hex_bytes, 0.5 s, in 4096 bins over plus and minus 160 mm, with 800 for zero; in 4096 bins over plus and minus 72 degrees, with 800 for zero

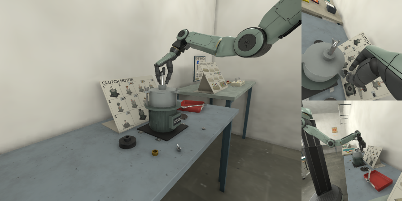R 70 92 811, 0 100 0, -100 0 -4, 5, tips 19 39 149, 21 74 150, 8 53 79, -13 51 71. Base. Camera 337, -1 24 97, 100 4 0

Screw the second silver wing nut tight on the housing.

84D7697D5800800800CB37FF7978007FA86E8008017EB8668017DF84E800800800
